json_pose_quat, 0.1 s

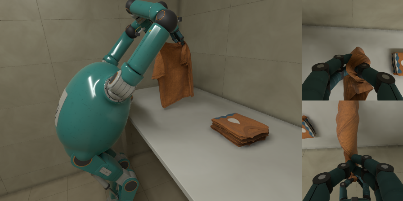R 377 -4 455, 62 0 -79, 0 100 0, 0, tips 0 -3 146, 12 6 147, -12 4 147. L 535 -4 439, 57 0 -82, 0 -100 -1, 0, tips 0 6 146, 12 -6 147, -12 -5 147. Base. Camera -102 -993 490, 36 87 -34, 91 -40 -5
{"right": {"position": [0.377, -0.004, 0.455], "rotation": [0.328, -0.001, 0.945, -0.001], "gripper": 0.000, "thumb": [0.000, -0.003, 0.146], "index": [0.012, 0.006, 0.147], "middle": [-0.012, 0.004, 0.147]}, "left": {"position": [0.535, -0.004, 0.439], "rotation": [0.003, -0.954, 0.002, -0.300], "gripper": 0.000, "thumb": [0.000, 0.006, 0.146], "index": [0.012, -0.006, 0.147], "middle": [-0.012, -0.005, 0.147]}, "base": [0.000, 0.000, 0.000]}

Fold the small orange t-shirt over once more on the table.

{"right": {"position": [0.375, -0.021, 0.456], "rotation": [0.327, 0.000, 0.945, -0.001], "thumb": [0.000, 0.023, 0.129], "index": [0.012, -0.015, 0.136], "middle": [-0.012, -0.016, 0.136]}, "left": {"position": [0.534, -0.021, 0.438], "rotation": [0.002, -0.954, 0.002, -0.301], "thumb": [0.000, -0.021, 0.129], "index": [0.012, 0.016, 0.136], "middle": [-0.012, 0.015, 0.135]}}
